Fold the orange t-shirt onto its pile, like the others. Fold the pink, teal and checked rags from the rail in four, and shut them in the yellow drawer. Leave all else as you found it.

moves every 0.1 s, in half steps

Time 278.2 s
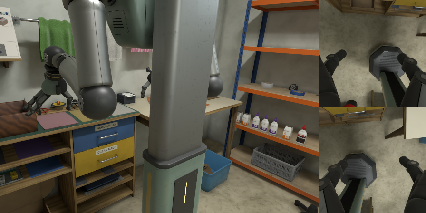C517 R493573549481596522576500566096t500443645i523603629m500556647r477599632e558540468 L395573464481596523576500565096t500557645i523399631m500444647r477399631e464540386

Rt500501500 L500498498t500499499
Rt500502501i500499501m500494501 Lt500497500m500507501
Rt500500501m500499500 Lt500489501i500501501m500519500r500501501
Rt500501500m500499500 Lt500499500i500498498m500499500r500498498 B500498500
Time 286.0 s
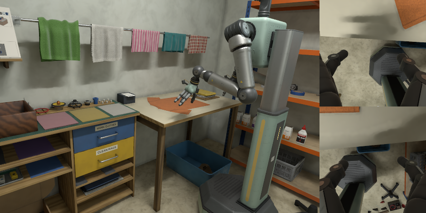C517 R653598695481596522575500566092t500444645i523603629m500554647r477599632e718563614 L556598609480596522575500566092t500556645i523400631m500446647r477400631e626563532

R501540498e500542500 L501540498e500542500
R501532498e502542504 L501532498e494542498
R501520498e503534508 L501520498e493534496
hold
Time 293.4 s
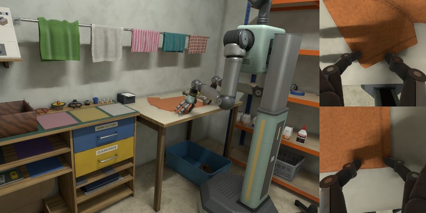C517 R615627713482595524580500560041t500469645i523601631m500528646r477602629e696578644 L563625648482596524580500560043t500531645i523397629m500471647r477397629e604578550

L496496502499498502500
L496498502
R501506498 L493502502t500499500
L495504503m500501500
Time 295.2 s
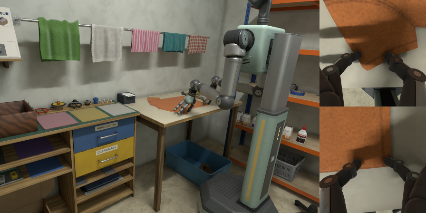C517 R615627713482595525580499560041t500469645i523601631m500529647r477602629e696578644 L561626649482596524579500561042t500530645i523397629m500471646r477397629e604578552

Rm500504501
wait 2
R501504498t500502500i500502498m500498500 L501504498t500498500m500502500
R500506497t500510498i500499500m500486497r500498502 L503504500t500492498i500502502m500512497r500502502
R498506496t500519494i500497502m500472490r500496504 Lt500481494i500504504m500528490r500506505
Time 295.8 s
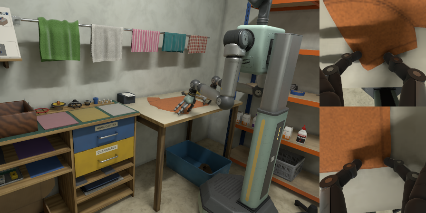C517 R615627713482595525580499560037t500471645i523600632m500526646r477602629e696578644 L561626649482596524579500561037t500529644i523397629m500474646r477397629e604578552

R498504493t500529488i500495504m500459480r500494505 L503504500t500470488i500506505m500541480
R500502494t500529487i500496503m500465480r500494505 L504504501t500470487i500506505m500537479r500506505
R498502496t500518493i500495504m500483492r500494505 Lt500481493i500506505m500518492r500506505
R498502496t500515495i500499501m500485494r500496503 L504500501t500484494m500515494r500505503
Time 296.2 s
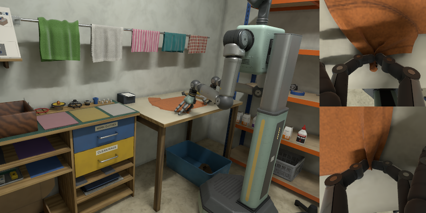C517 R614628712482595524580500560001t500486641i523592638m500504638r477596634e696578644 L562626650482596523579500561000t500513640i523403634m500497638r477404634e603578551

R497502497t500507499i500504497m500495500r500501499 L506502502t500493499i500499499m500505501r500499499
R495504496t500492504i500508494m500516508r500508493 L503504503t500509504i500494494m500482508r500491492
R495506496t500491505m500518508 L503504503t500511505i500493494m500480509
R495506496t500495503i500509492m500505503r500505496 L503504503t500511505i500494495m500481507
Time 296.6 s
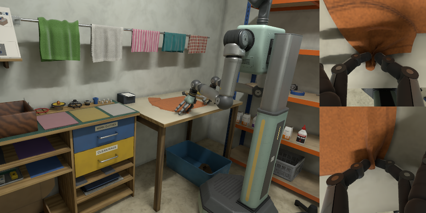C517 R614627712482595524580500560009t500486643i523596635m500512644r477600631e695578644 L563626650482595523579500561009t500514643i523401632m500487645r477400631e602578552

R498506496t500501500i500504497m500493498r500498502 L504508501t500509504m500487505
R498508496t500510496i500500499m500481492r500494505 L504510501t500501502m500499502
R497506495t500519491i500497502m500469483r500494505 L504508501t500492497i500502502m500514495r500501501
R498506496t500525487i500494505m500466477r500494505 L504508501t500480491i500506505m500531484r500503503
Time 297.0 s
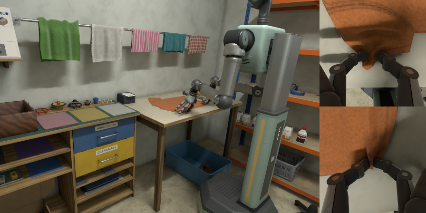C517 R613628711482595524580500560001t500487642i523597634m500506643r477598633e695578644 L563625651481595523579500561016t500517645i523398629m500483647r477398629e601578552

R498504496t500525486i500493505m500466475r500493505 L506506500t500470483m500543471r500505504
R498504496m500465475 L506502500t500474485i500506505m500534475r500506505
R497504495i500493504r500494504 L504504501i500506505r500506505
R497504495t500524486i500493504r500494504 L506504502i500507505m500535475r500506505
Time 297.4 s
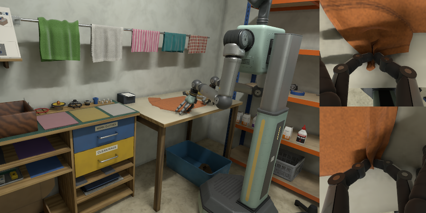C517 R612628711482595524580500560000t500489642i523589639m500507643r477590639e695578645 L564626651482596523579500561000t500510642i523405635m500494643r477404634e601578552

R497504495i500493504r500494504 L506504502t500475485i500507505r500507505
R497504495i500493504r500495503 L504504501r500507504
Ri500494503r500497502 Li500505503r500507504
R500506497 L503506500i500503502r500507504
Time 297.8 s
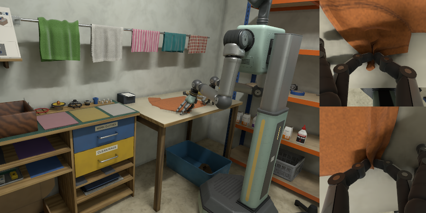C517 R612628710482595524580500560000t500489642i523581644m500507643r477588641e695578645 L564626652482595523579500561000t500510642i523412640m500494643r477412640e601578552

Ri500497501 Lr500507504
Ri500498501r500498501 Li500502501r500507504
R500504497r500499500 Li500501500r500507503
Rr500499501 Lr500506503
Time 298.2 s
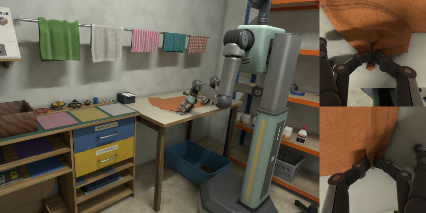C517 R612628710482595524580499560000t500489642i523578645m500507643r477588640e695578645 L564626652481595523579501561000t500510642i523415642m500494643r477417642e600578552

Rr500496502 Li500502501
Li500504502
Rr500498501
Rr500496502 Li500503501
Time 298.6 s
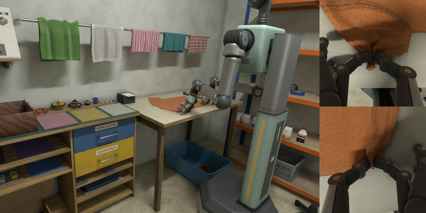C517 R611628710482595524580499560000t500489642i523578645m500507643r477588641e695578645 L564626652481596523579501561000t500510642i523418644m500494643r477418643e600578552

R503500497r500495503 L504502498i500503501
R505492494 L508494494i500503501
R509486489499500502500r500495503 L512488489501500498500i500503501
R515482483499498502500 L516484485
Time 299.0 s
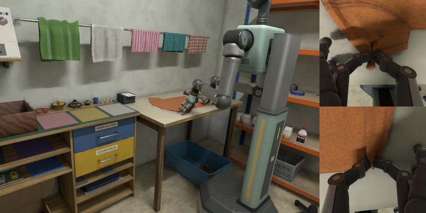C517 R613626709482595524580500560000t500489642i523578645m500507643r477583643e696578645 L566625651482596523579500561000t500510642i523422645m500494643r477421645e600577551

R517484480t500521489i500498500m500469480r500498501 L519486482501500498500t500479489i500502501m500530481r500503501
R517492480t500515493i500496501m500476487r500497501 L520492480t500484492i500504502m500523487r500505502
R514496481t500510496i500496501m500484493r500497501 L520498480t500490496i500504502m500515493
R516498479500498500500t500509497i500499501m500485494 L520498480500498500500i500502501m500514494r500501501
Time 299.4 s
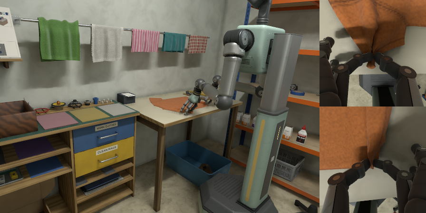C517 R616624705482596523579500561001t500488643i523575646m500506643r477580645e701578643 L570623647482596524579500561000t500510643i523425646m500494643r477425646e600577546

R517498480t500510496i500501500m500485493r500498501 L521498479i500499500r500499500
R518498479500498500500t500511496i500502499m500484493r500498501 L520498477500498500500i500498499m500515493r500498499
R518498479i500502499m500484492 L520498477t500489495i500498499r500498499
R518498479500498500500t500512495r500499500 L523498477500498500500
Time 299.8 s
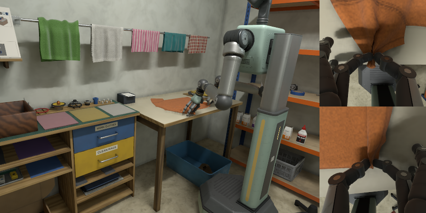C517 R620624700481596523578500562001t500487643i523576646m500506644r477578646e706578641 L574623642482596523578500562000t500511643i523424646m500494643r477424646e597575541

R520500477 L524500476
R518498476500498500500 L522498474500498500500
R518498476i500501500 L522498474
R518498476 L524498473i500499500
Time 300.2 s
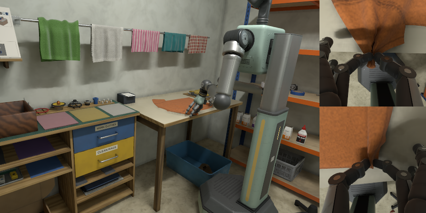C517 R624624695481596523578500563001t500487643i523577645m500506644r477577645e711577638 L579623637482596523577500563000t500511643i523423646m500494643r477423646e593573535

R522500474500498500500 L525498471500498500500
R522500474 L526500470
R521500473500498500500 L526500470
R521498473500498500500 L526498470500498500500
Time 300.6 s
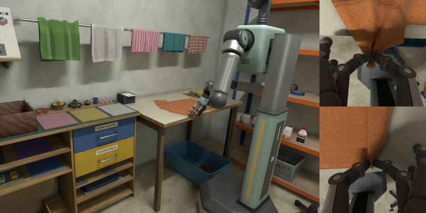C517 R628624690481596522577500564001t500487643i523578645m500506644r477577645e718576636 L585623630481596523577500564000t500511643i523422645m500494643r477423646e586570529

R522498474 L526498470
R520498477500498500500 L525498471
R517500478 L524498476
R513500482 L518500479498498499500
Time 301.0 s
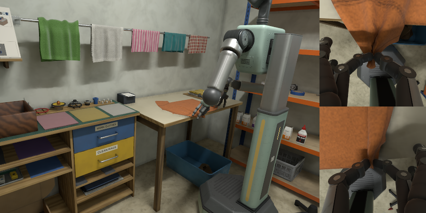C517 R632624685480596522576500565001t500487643i523578645m500506644r477577645e724574636 L589623625481596523576500565000t500511643i523422645m500494643r477423646e576565527

R511500488 L512500486
L508498494
R503498497 L503498497
hold
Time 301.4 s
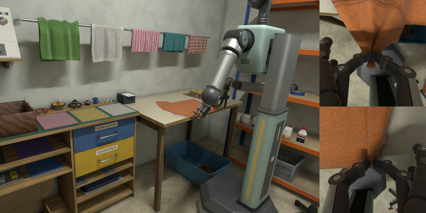C517 R633624684481596522576500565001t500487643i523578645m500506644r477577645e726573636 L590623624481596522576500565000t500511643i523422645m500494643r477423646e574565527

hold
hold
R500492500 L499488502502500501500
R497486503 L495474506503500503500
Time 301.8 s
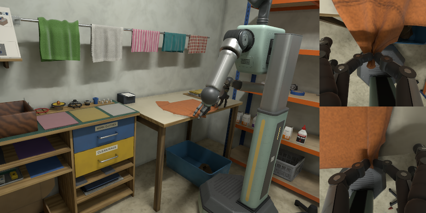C517 R633623684481596522576500565001t500487643i523578645m500506644r477577645e726573636 L590622624481596522576500565000t500511643i523422645m500494643r477423646e573564527

R496482505 L491462511503500503500
R496480507 L490458515503500503500
R496478507 L487458518505500504500
R493480508 L484458518e491500511
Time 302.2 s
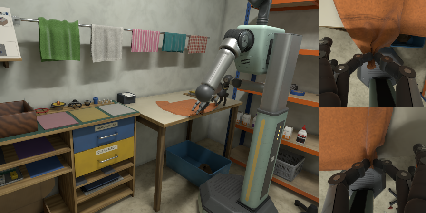C517 R632619685481596522576501565001t500487643i523578645m500506644r477577645e724573639 L587614627479594525576500565000t500511643i523422645m500494643r477423646e567562530

R492480509 L483462520502500501500e508508509
R494482510498498499500 L483464522502500501500e512512513
R492484512 L480466525e514516520
R488484514497500497500 L476466527498500499500e522520527
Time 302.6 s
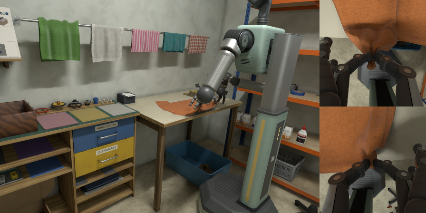C517 R630616688481596521575500566001t500487643i523578645m500506644r477577645e721575640 L583606632478594526576500565000t500511643i523422645m500494643r477423646e569565533

R488486514 L475468529e522520533
R487486515497500497500 L472472532498500499500m500515493
R487490515497500497500 L472476532
R485490517495500496500 L472480532497500500500
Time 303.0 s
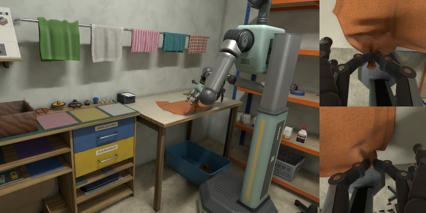C517 R627613691483597519576500565001t500487643i523578645m500506644r477577645e715576643 L577600639480595525576499565000t500511643i523422645m500494644r477423646e574569541

R485490517495500496500 L471484533494500498500t500488495
R486490519494500495500 L470486535494500495500
R486492519494500495500 L470486535494500495500m500516492
R484494518494500495500 L470488535494500495500
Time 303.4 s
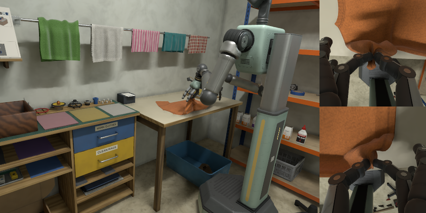C517 R623611696487598514576500566001t500487643i523578645m500506644r477577645e706577646 L570596647483597520576500565000t500511643i523422645m500494644r477423646e578572552

R485494517494500495500 L470492535494500495500
R485496517494500495500 L470496535494498495500
R485500517492500493500 L470502535491498495500
R484502515492500493500 L467506535490500494500
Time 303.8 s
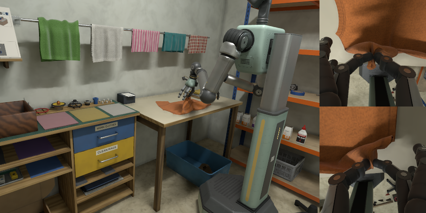C517 R619611700492599509576500565001t500487643i523578645m500506644r477577645e698577649 L563597655488598514576500565000t500511643i523422645m500494644r477423646e580573564

R485504517492500493500 L468510533489500491500
R485506517492500493500 L470516535489500491500
R485508517492500493500 L471520533489500491500
R487510515492500493500 L472522532489500491500
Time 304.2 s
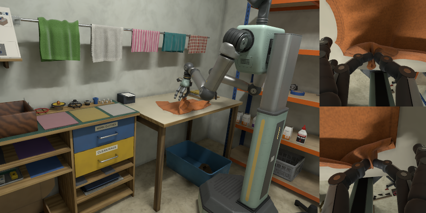C517 R616613703497600504576500565001t500487643i523578645m500506644r477577645e690576653 L557600661495600506576500565000t500511643i523422645m500494644r477423646e582572577

R488510514492500493500 L474524530489500491500
R488510514492500493500 L472524529489500491500
R488512514491500492500 L473526527489500491500
R487512512489500491500 L478530526489500491500
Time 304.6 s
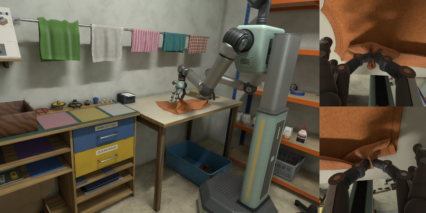C517 R613616707503600496576500565001t500487643i523578645m500506644r477577645e683575656 L550607669503600497576500565000t500511643i523422645m500494644r477423646e582569589

R487514512489500491500 L479534524488500492500
R489514512489500491500 L479534524488500492500t500485493m500521489
R491516511488500492500 L480536523491500492500t500486494m500518491
R489516509488500492500 L482536521491498492500t500483491m500523487
